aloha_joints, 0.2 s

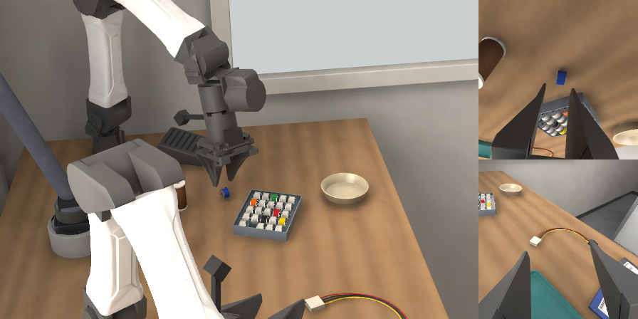R joints -63 15 133 70 17 30, 289 -380 127, 77 59 -23, 63 -69 35, 75. L joints 45 6 116 45 84 -22, 274 81 43, 9 -24 -97, 93 38 -1, 30. Camera 144 -1192 859, 11 85 -52, 99 -16 -5
[0.791, 0.102, 2.018, 0.780, 1.465, -0.380, 0.41, -1.105, 0.255, 2.326, 1.222, 0.298, 0.519, 1.00]

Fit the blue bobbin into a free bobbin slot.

[0.791, 0.117, 2.041, 0.740, 1.465, -0.383, 0.41, -1.105, 0.255, 2.326, 1.222, 0.298, 0.519, 1.00]
